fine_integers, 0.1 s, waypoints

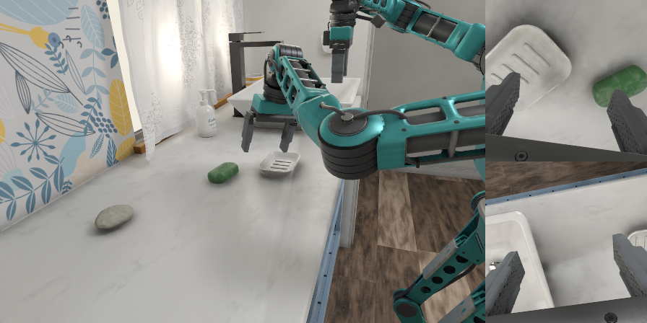R 412 -186 212, 0 0 -100, 0 100 0, 94. L 554 44 81, 25 0 -97, 74 64 19, 93. Camera 318 737 371, 36 -84 -41, -93 -37 -6
41234,-18588,21177,1,31409,5,9400,55362,4419,8077,12340,26310,1541,9267

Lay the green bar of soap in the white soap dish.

41271,-18564,21170,5,31415,10,9400,59469,6391,7589,8201,28005,730,9367
